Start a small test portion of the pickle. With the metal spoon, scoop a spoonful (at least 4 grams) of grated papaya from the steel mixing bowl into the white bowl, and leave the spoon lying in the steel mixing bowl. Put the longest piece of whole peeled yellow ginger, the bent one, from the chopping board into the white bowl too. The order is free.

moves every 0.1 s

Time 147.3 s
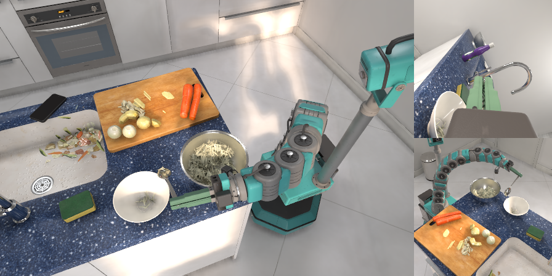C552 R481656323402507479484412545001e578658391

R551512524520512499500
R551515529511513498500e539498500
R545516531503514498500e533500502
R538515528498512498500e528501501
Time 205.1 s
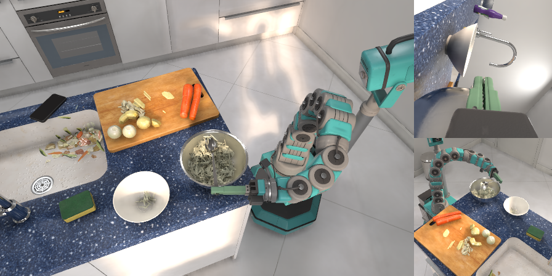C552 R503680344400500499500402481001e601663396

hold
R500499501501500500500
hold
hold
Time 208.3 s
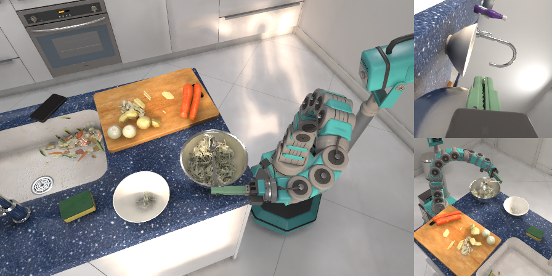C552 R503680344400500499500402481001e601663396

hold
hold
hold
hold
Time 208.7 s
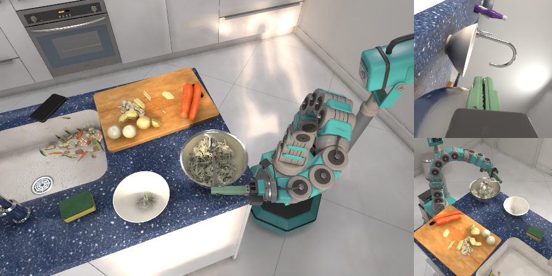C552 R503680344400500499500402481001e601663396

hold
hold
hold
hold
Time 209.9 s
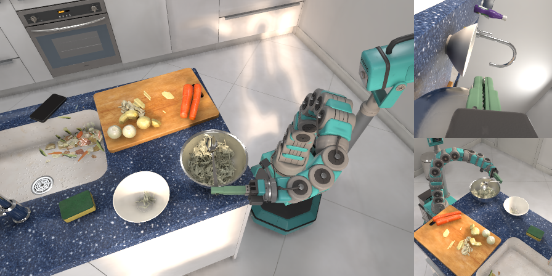C552 R503680344400500499500402481001e601663396

hold
hold
hold
hold
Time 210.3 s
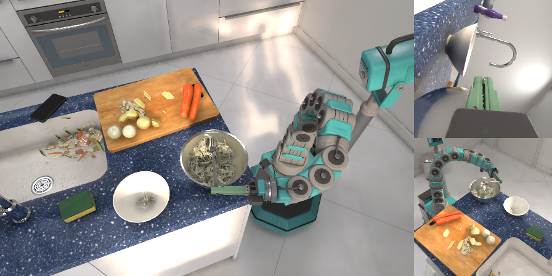C552 R503680344400500499500402481001e601663396

hold
hold
hold
hold
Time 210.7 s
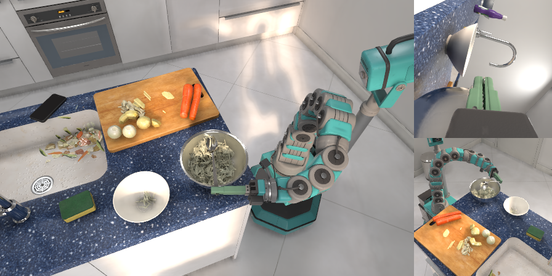C552 R503680344400500499500402481001e601663396

hold
hold
hold
hold
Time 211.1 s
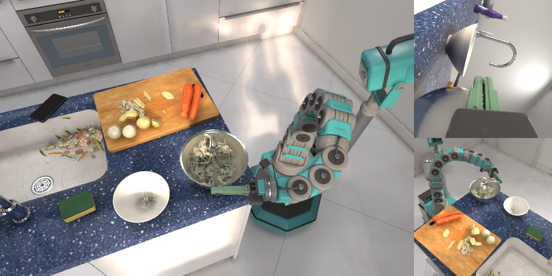C552 R503680344400500499500402481001e601663396

hold
hold
R499496500496502500500
R499493499492503500500
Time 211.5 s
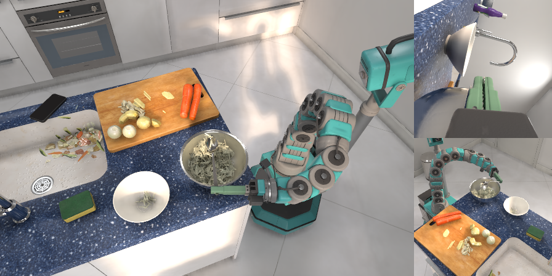C552 R503679343400500501499401485001e601663395

R498489496487505500500
R496483493481507500500
R495480490476509500500
R495477490472510501500
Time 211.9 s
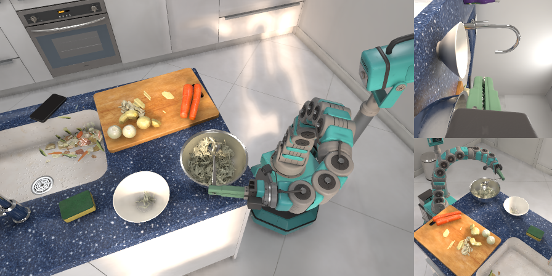C552 R501671340401504513498401516001e598662387

R495480491472510501500
R495483495475510502500
R495487499478509503500
R495491502480509505500
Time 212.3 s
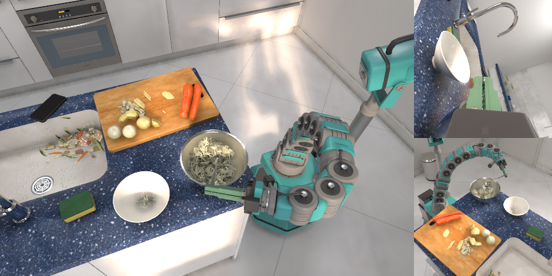C552 R499665338404509525505414550001e594664376

R495493505481508505500
R496496506483508505500
R497495508483508505500
R497497508484508504500
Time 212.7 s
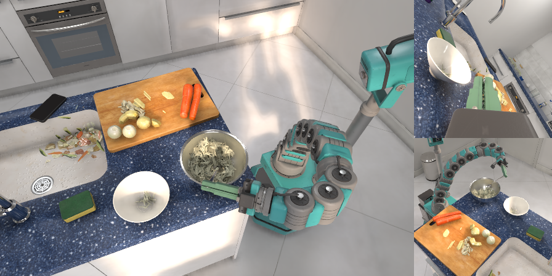C552 R497664340407511534517431570001e591666370

R497501507487507504500
R498505506491505503500
R500510507495503502500
R502514508
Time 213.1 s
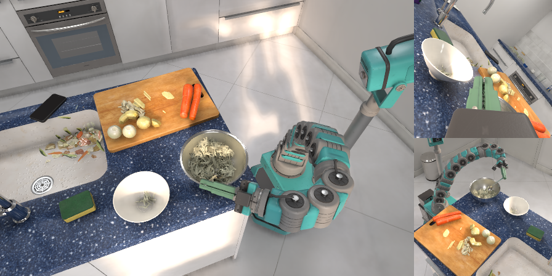C552 R496667343409512539524440576001e590667368

R503515507501501499500
R503515507502500498500
R503512507503500498500
R503508507503500498500e499499505
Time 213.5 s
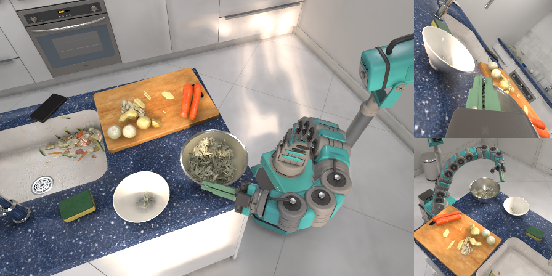C552 R497673346409512539523437574001e591667371

R503506506504500498500
R503506507504501498500
R502504507504501498500
R502504506504500498500
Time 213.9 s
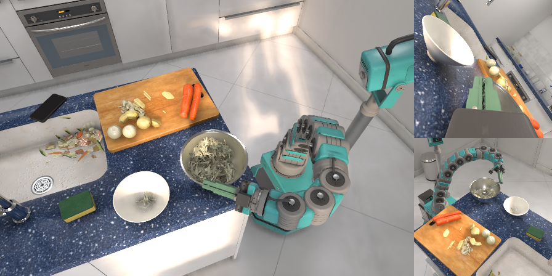C552 R498676348409512540522431569002e591667373

R502503506504500499500
R503503506504500499500
R502502506504500498500
R502501505503500498500
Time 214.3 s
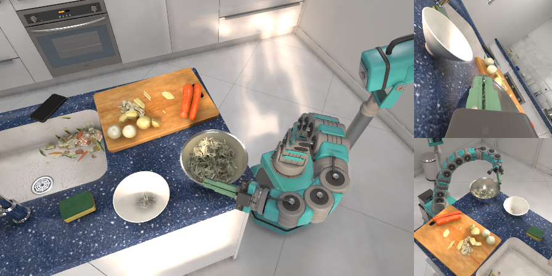C552 R498677350409511540520427566002e592666374

R502501505502500498500
R502500505502499498500
R502499505502499497500
R502498504502499497500
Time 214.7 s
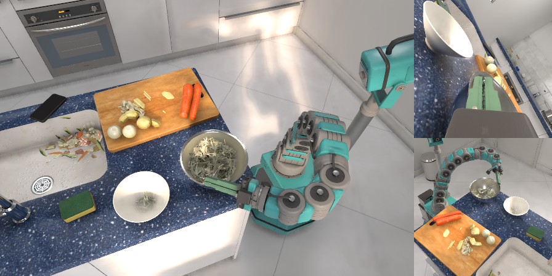C552 R499678351409513540517425563001e592665376

R502499504501499497500
R502499504501499498500
R501498503502499498500
R501498502502499498500
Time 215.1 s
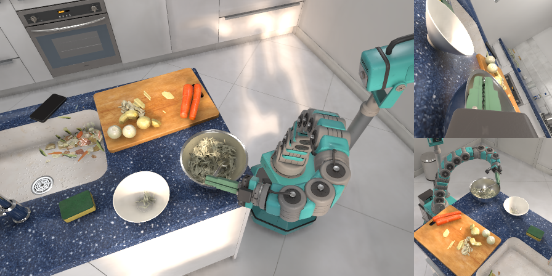C552 R500678352409515538513423562001e592664378

R501499502
hold
hold
hold
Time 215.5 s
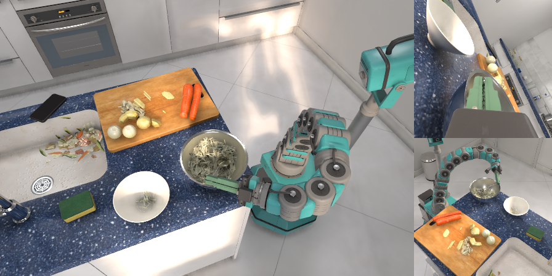C552 R500678352409515538513422562001e593664379

R500499501501499498500
R500499501502499497500
R501499501502499498500
R501500501502499498500
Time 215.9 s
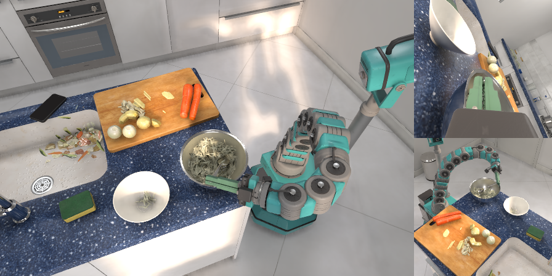C552 R500678352409517537509421560001e592663379

R501499501502499498500
R500499501502499498500
R501499501502499499500
R501499501503500499500
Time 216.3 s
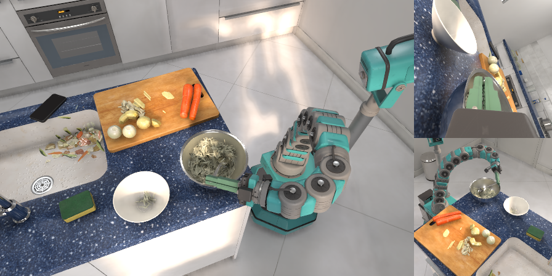C552 R500678352409518537507419558001e592663380

R500498500503500499500
R500499500503500499500
R500499501503500499500
R500499501503500499500
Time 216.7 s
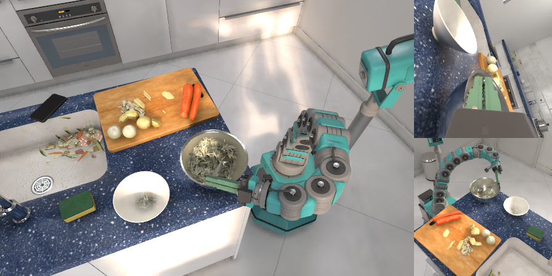C552 R500678352409518537505416554001e592663379

R500498501502500499500
R501498501502500499500
R501499501503500499500
R500499500503500499500
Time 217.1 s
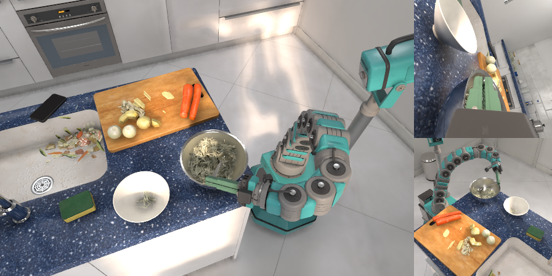C552 R500677351409518538504414551001e592663378

R500499500503500499500
R500499501503500499500
R500498501503500499500
R500498501504500499500
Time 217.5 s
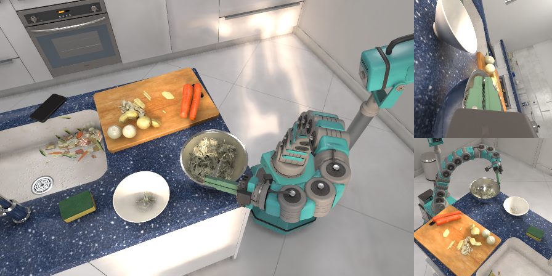C552 R499677351410518539503412548001e592664377

R500499500504500499500
R500499500504500500500
R500499499505501500500
R499499499506501500500
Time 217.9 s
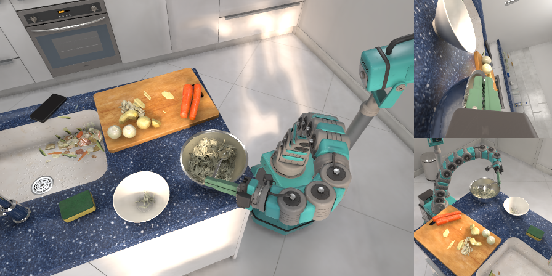C552 R499677350410516541503409541001e591665375

R499500499506501500500
R499501499507501500500
R499502497510500499500
R498503496512500499500
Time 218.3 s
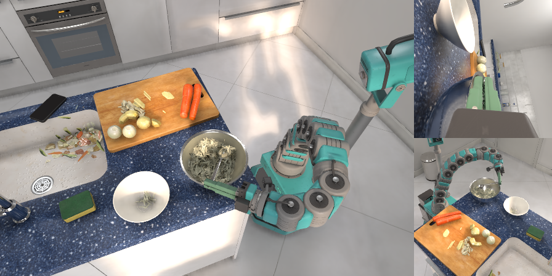C552 R498678349411511543502404529001e591668372

R498503497514501499500
R498503497517501498500
R499502497518500496500
R499501497518500495500
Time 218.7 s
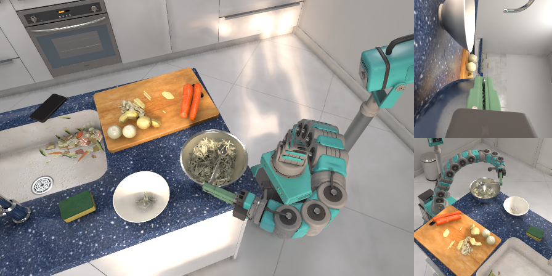C552 R498680347411504546498400504001e590672367

R499500498517500495500
R499499498514500495500
R500498499510500497500
R500499500507500498500
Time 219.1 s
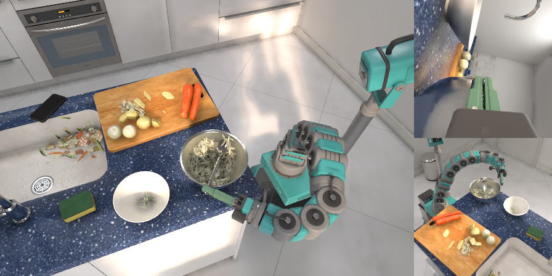C552 R497680346412500547492401485001e590674365

hold
hold
R501499501
hold
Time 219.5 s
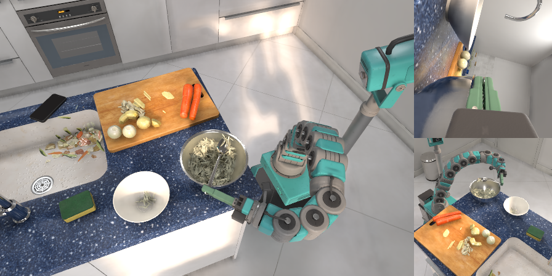C552 R497680346412500547491402483001e590674365

hold
hold
hold
hold
